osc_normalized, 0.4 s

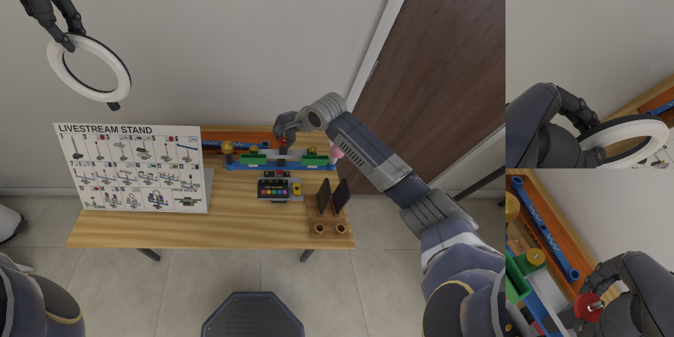R 594 -100 255, 0 0 -100, 91 42 0, 26, tips 14 27 124, 24 67 125, 7 70 125, -10 42 56, -22 42 51. L 577 364 577, 0 0 -100, -100 -1 0, 16, tips 15 -30 125, 24 -61 126, 7 -62 125, -10 -43 56, -22 -42 51. Base. Head 0 55. Camera 107 3 804, 57 0 -82, 0 -100 0

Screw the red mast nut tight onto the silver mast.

[0.002, -0.002, 0.000, 0.003, -0.012, -0.727, 0.76, 0.000, 0.000, 0.000, 0.000, 0.000, 0.000, 0.000, 0.000, 0.000, 0.000, 0.000, 0.000, 0.000, 0.000, 0.000, 0.000, 0.000, 0.000, 0.000, 0.000, 0.000, 0.97, 0.008, 0.003, -0.006, 0.000, 0.000, 0.000, 0.000, 0.000, 0.000, 0.000, 0.000, 0.000, 0.000, 0.000, 0.000, 0.000, 0.000, 0.000, 0.000, 0.000]
